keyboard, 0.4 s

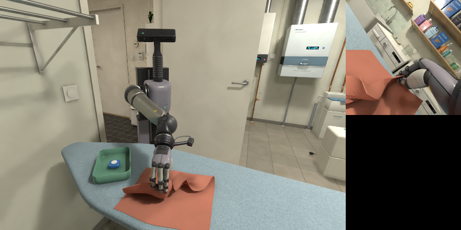R -22 342 361, -4 91 -41, -10 -41 -91, 0, tips 11 37 104, 19 43 106, 6 42 106, -11 38 102. Camera 1279, 0 33 94, 100 -1 0

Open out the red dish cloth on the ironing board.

> thumb -2 -13 9 index 2 11 6 middle -1 6 3 ring -1 7 2
